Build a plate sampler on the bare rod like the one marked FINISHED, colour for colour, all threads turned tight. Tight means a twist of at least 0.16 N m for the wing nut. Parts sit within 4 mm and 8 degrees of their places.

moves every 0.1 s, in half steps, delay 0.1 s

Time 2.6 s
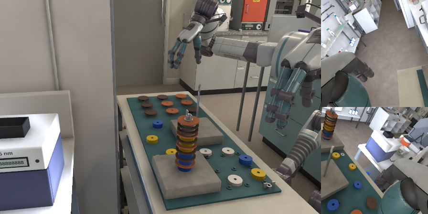C522 R533560530500600500423500436119t521486652i530630654m506630655e574559647 L572546378500600500577500563119t522514652i530370654m506370654e690544362

hold
Li499500500m500502500
Li497500500m500524498
Li495500500m500553482
Li494500499m502565454
Li495500499m503545450
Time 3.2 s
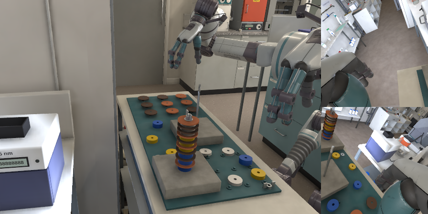C522 R533560530500600500423500436119t521486652i530630654m506630655e574559647 L572546378500600500577500563108t522514652i527370653m506400650e690544362

Li497498499m502519466
hold
Lm500502492
Lm500500494
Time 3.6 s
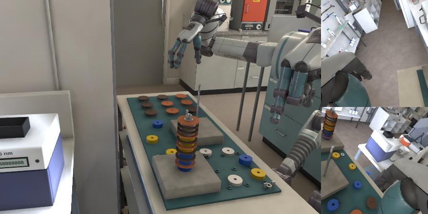C522 R533560530500600500423500436119t521486652i530630654m506630655e574559647 L572546378500600500577500563085t522514652i522372653m508445599e690544362

Ri499500500m500498500
Ri497500500m500476498
Ri494500500m501446482
Ri493500499m502435454
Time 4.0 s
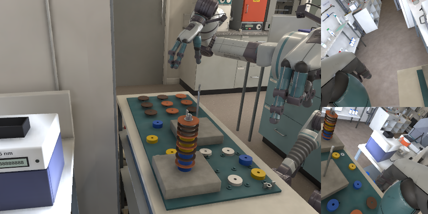C522 R533560530500600500423500436119t521486652i529629654m506622654e574559647 L572546378500600500577500563086t522514652i522370653m508445593e690544362

Rm502455449
Rm502482466
hold
Rm500498492
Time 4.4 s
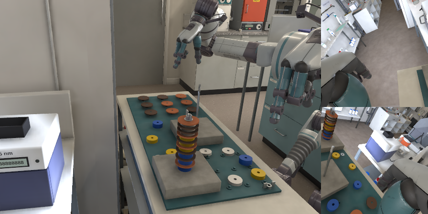C522 R533560530500600500423500436084t521486652i522626654m508556601e574559647 L572546378500600500577500563086t522514652i522370653m508445593e690544362

Ri500499500m500499494
R497508500498500499500t500503501i500496501m500500496 L501508508502504501500t500497501i500504501
R492522501495498494500t500507501i500494500 L502522521504512501500t500493502i500507502
R486540502490496490500t500510501i499494499 L504536532509520501500t500490501i500509501
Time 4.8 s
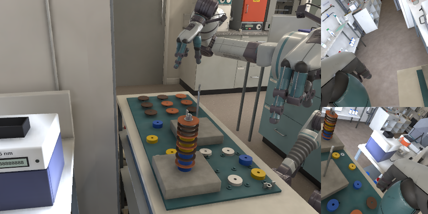C522 R533560530501600500423500436080t521487652i522620656m508554593e574559647 L572546379499600501578500563084t522513652i522372653m508445593e691545362

R483552503486494488500t500510501i500493499 L503546541510526502500t500489501i500510501
R481558503486494488500t500510500i500492499 L505548545512528504500t500490500i500510500
R481558503486494488500t500510500i500491500 L506550548513528502500t500490500i500509500
R481558503486494485500t500510500i500496500 L508550547513528502500t500491500i500510500
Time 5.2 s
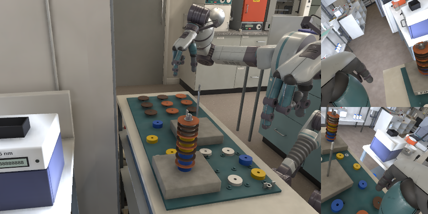C522 R530570531508599491425501434062t522500654i522611655m508554593e575575646 L573554387499600507587498549064t522500654i522385655m508445593e694552361

R481560503486494485500t500510500i500495500 L506550548513528502500t500491499i500510496e517540497
R481562503486494485500t500503500i500496500 L506550548513528502500t500492495i501510490e517538497
R481562503485494487500t500503500i500496500 L504550549513528502500t501491489i502509486e513540499
R482556505485494487500t500503500 L506552548513528502500t502491484i501504492e509546501
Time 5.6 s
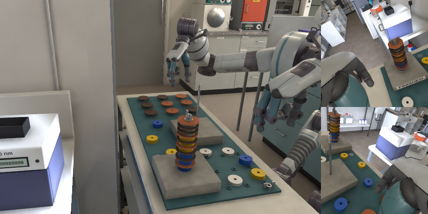C522 R526583531520596481429501430047t522511654i522603655m508554593e580595644 L575566398500599516596496528042t522486651i523402647m508445593e698563360

R485542504485494487500 L504550547514528505500t501494489i501504492e510544502
R488540504488496486500i500496500m500500499 L507552546512528504500t501496491i501503494
R489544502491498491500i499500500m500499500 L507552546513528502500t500495495i501504495m500500498
R490548500495498497500i500501500m500500501 L504552547513528502500t500499500i500500501m500500499
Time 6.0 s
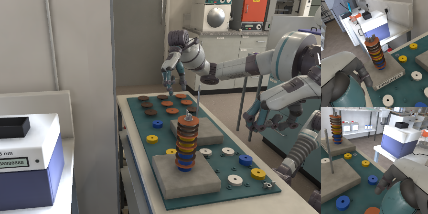C522 R523592531530591472431500427043t522514654i522600655m508554593e584605642 L576576408502597524600496508030t524477635i524408636m508445593e699572361

R493550500498498499500m500500501 L503550548513528502500t501501499i500499500
R496544499 L506550548513528502500t500501500m500500501
R499536502 L506550548513528502500
R500522500 L506552548513528502500
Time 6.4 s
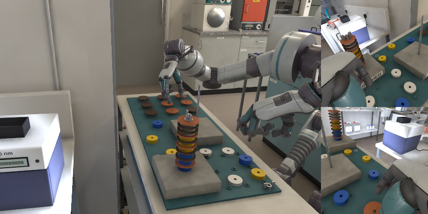C522 R522601531531591471432500427043t522514654i522602655m508554593e586609641 L577585417505595531600498490030t525476634i525407636m508445592e699579362

L503550548513528502500
L502542538512528504500
L502528526512528504500
L502532521510522502500e491524509
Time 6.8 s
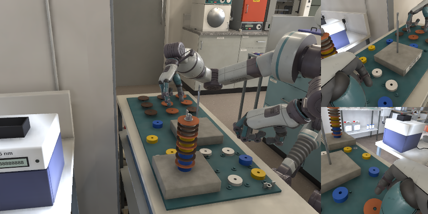C522 R522604531531591471432500427043t522514654i522602655m508554593e588611641 L578594427510592537596501471030t524476635i525407636m508445593e697588364

L503548527
L502560526
L501554516500500500500
L501536506
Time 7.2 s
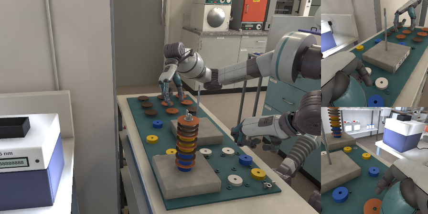C522 R522604531531591471432500427043t522514654i522602655m508554593e588611641 L579603432513591540592504462030t524476635i525407636m508445593e697594366

L502516501
hold
L500500500
hold
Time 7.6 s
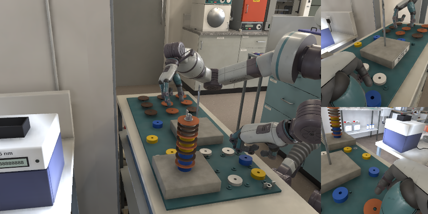C522 R522604531531591471432500427043t522514654i522602655m508554593e588611641 L579608433513591540592504461030t524476635i525407636m508445593e698596367

L492508501
L483522507
L481532509
L488536506
L494530501
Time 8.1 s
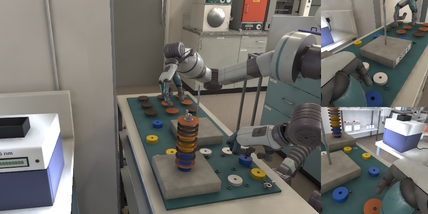C522 R522604531531591471432500427043t522514654i522602655m508554593e588611641 L576612434513591540592504461030t524476635i525407636m508445593e696598368

L500522500
L501512498
hold
hold
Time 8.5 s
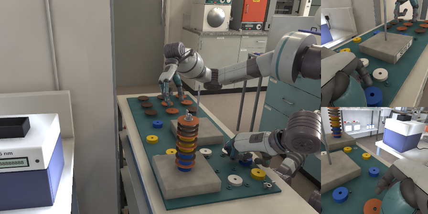C522 R522604531531591471432500427043t522514654i522602655m508554593e588611641 L576616434513591540592504461030t524476635i525407636m508445593e696601369

hold
L500502500
L500504500
hold
hold
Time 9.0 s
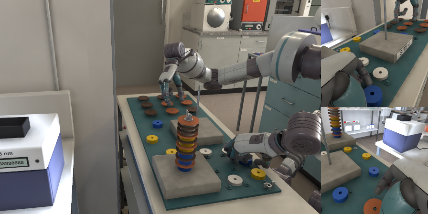C522 R522604531531591471432500427043t522514654i522602655m508554593e588611641 L576617434513591540592504461030t524476635i525407636m508445593e697601369

hold
L500502500
L500504500
hold
L500502500
hold
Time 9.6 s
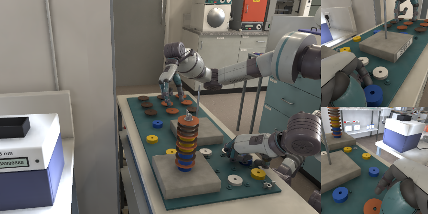C522 R522604531531591471432500427043t522514654i522602655m508554593e588611641 L576617434513591540592504461030t524476635i525407636m508445593e697601369

hold
L500502500
L500504500
L500504500
Lt500501500
L499504502
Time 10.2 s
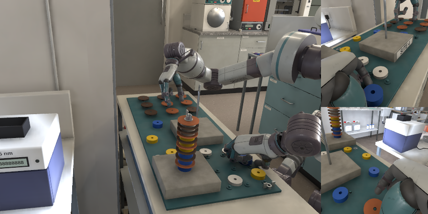C522 R522604531531591471432500427043t522514654i522602655m508554593e588611641 L576618434513591540592504461030t524476634i525407636m508445593e697601369

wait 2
L502502501t499501500
L502500501t500499499i500502499
Lt500495499i500505499
Lt500495500
Li501505500
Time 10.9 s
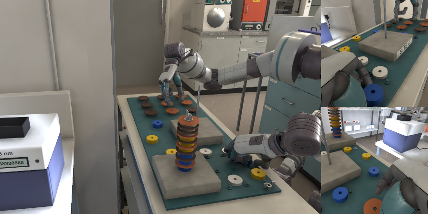C522 R522604531531591471432500427043t522514654i522602655m508554593e588611641 L576618434513591540592504461026t524474633i525410635m508445593e697601369

Lt500497500i501505500
Lt500497500i500505500
Lt500501500i499500500
Lt500500499i500501499m500500498
